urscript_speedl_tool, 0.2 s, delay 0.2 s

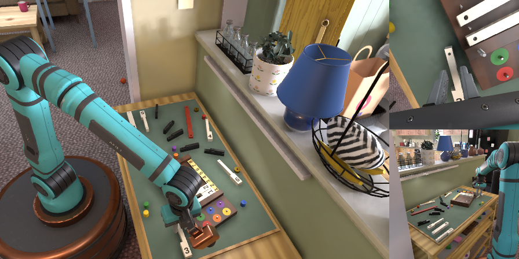R -3 821 417, -1 100 0, 92 1 38, 23. Camera 863, 4 68 73, 100 -5 0

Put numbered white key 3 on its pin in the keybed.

speedl(in_tool([0.000, 0.000, 0.002, 0.00, 0.00, 0.00]), a=5)
rq_move(201)
